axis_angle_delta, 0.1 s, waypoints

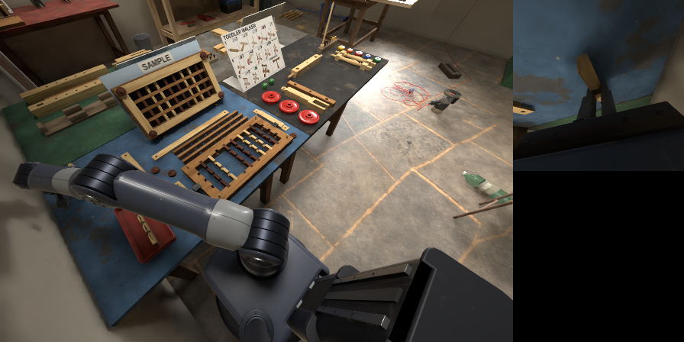R 763 320 34, 54 -5 -84, 8 100 0, 11. Base. Head -46 56. Camera -9 103 664, 39 -41 -83, -72 -69 0

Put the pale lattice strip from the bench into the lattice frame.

position: -2.1 -2.0 3.5; rotation: -0.24 0.65 -0.72 0.6; gripper: 0.0
base: 0.0 0.0 0.0
head: -0.6 0.0
